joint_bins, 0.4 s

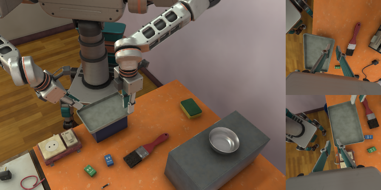R joints 95 3 -98 59 -83 93 -108, 551 83 158, -33 37 -87, 75 67 0, 22. L joints -58 137 51 105 130 -80 27, 537 288 155, 0 0 -100, 74 67 0, 22. Torso joints 260. Camera 1149 388 874, -69 -5 -72, -11 99 4

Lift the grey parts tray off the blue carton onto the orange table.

121 127 127 128 126 121 130 39 121 129 125 128 119 137 127 39 128
